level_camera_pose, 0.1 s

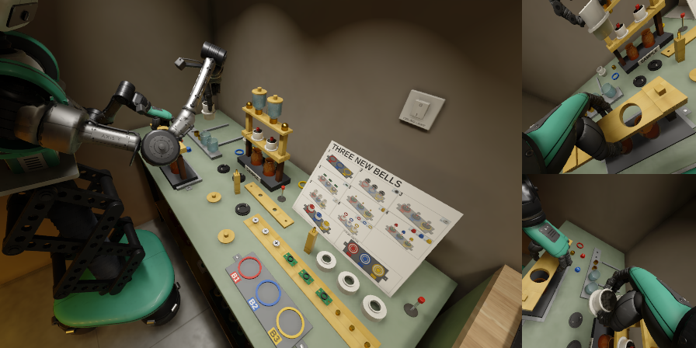R -185 362 868, 0 100 -1, -37 1 93, 37, tips 15 20 124, 24 72 125, 6 72 125, -10 43 56, -22 42 51. L -370 505 867, -1 100 1, -80 0 -60, 53, tips 15 -11 124, 24 -80 125, 6 -80 125, -10 -42 56, -22 -42 51. Base. Camera 1443, 3 62 78, 100 -4 0
R454590467500600499463501593037t500500500i500500500m500500500r500500500l500500500 L408626467499600501420500440053t500500500i500500500m500500500r500500500l500500500 B500500500

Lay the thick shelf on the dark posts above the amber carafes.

R454590467500600499463501593022t500511498i499495499m500495498r500499500 L408628467499600501420500440039t500488499i500506499m500506499l501500500
